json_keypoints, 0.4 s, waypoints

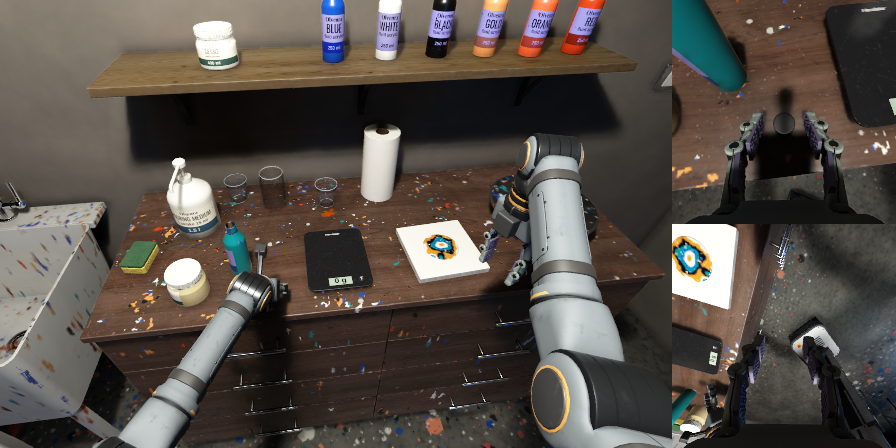R 649 -97 1125, 0 0 -100, -66 -75 0, 51. L 582 382 910, 59 25 -77, 39 -92 0, 54. Head 21 42. Camera 134 32 1622, 69 27 -67, 36 -93 0
{"right": {"points": [648.5, -96.0, 1244.6, 671.8, -69.8, 1124.5, 625.2, -123.3, 1124.7]}, "left": {"points": [511.0, 352.6, 1002.6, 596.1, 348.0, 910.2, 567.4, 416.6, 910.4]}, "head": [0.368, 0.734]}

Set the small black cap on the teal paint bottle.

{"right": {"points": [648.1, -96.0, 1244.8, 671.4, -69.7, 1124.7, 624.8, -123.3, 1124.9]}, "left": {"points": [511.3, 352.7, 997.0, 596.6, 348.1, 904.8, 567.9, 416.8, 904.9]}}
